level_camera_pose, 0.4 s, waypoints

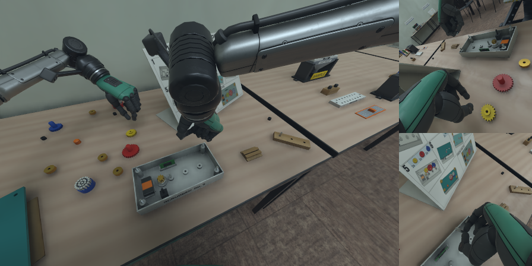R -32 255 236, -44 90 2, 66 30 68, 0, tips 18 38 106, 19 54 108, 7 44 64, -10 42 58, -22 41 52. L -242 297 365, 7 99 -8, -96 9 26, 1, tips 15 -35 124, 16 -59 125, 6 -43 74, -10 -40 66, -21 -39 59. Base. Head 0 26. Camera 372, 0 72 69, 100 0 0
R492564309456590502566530568000t500500500i500500500m500500500r500500500l500500500 L440574341507599492404509526001t500500500i500500500m500500500r500500500l500500500 B500500500 E500500

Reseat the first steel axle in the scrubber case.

R491559311438579498546538580001t501503498i501497497r500499501l501499500 L440574341507599492404509527002m500500499 B500499500
